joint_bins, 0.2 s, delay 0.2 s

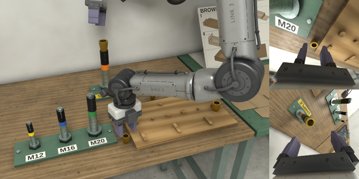R joints 31 10 -41 91 49 -94 31, 480 -1 301, -8 41 -91, -25 87 41, 94. L joints -22 9 -2 100 8 -77 150, 239 279 61, 0 0 -100, -56 -83 0, 40. Torso joints 652. Base. Camera -68 915 672, 33 -77 -55, -92 -39 -1

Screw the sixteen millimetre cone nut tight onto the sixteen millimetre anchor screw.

128 128 128 128 128 128 128 255 130 127 128 119 127 135 127 109 128 128 128 128
